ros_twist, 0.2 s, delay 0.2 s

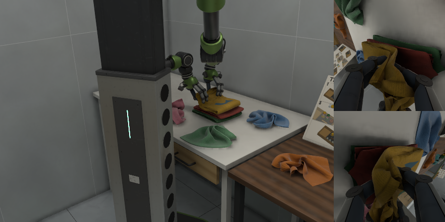R 512 -102 861, -47 -48 -74, -16 -78 61, 4, tips 0 -9 144, 12 13 147, -12 11 146. L 407 -66 858, -16 -66 -73, 46 61 -65, 2, tips 0 7 142, 12 -12 145, -12 -13 146. Base. Camera -1097 -645 1479, 82 43 -38, 45 -89 -5

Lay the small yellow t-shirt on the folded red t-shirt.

right_twist: {linear: {x: 0.002, y: 0.008, z: -0.032}, angular: {x: -0.05, y: 0.02, z: 0.00}}
right_gripper: {position: 0.000}
right_thumb: {thumb_x: 0.000, thumb_y: 0.000, thumb_z: 0.000}
right_index: {index_x: 0.000, index_y: 0.000, index_z: 0.000}
right_middle: {middle_x: 0.000, middle_y: 0.000, middle_z: 0.000}
left_twist: {linear: {x: 0.000, y: 0.007, z: -0.024}, angular: {x: -0.05, y: 0.02, z: 0.00}}
left_gripper: {position: 0.000}
left_thumb: {thumb_x: 0.000, thumb_y: 0.000, thumb_z: 0.000}
left_index: {index_x: 0.000, index_y: 0.000, index_z: 0.000}
left_middle: {middle_x: 0.000, middle_y: 0.000, middle_z: 0.000}
cmd_vel: {linear: {x: 0.000, y: 0.000}, angular: {z: 0.00}}
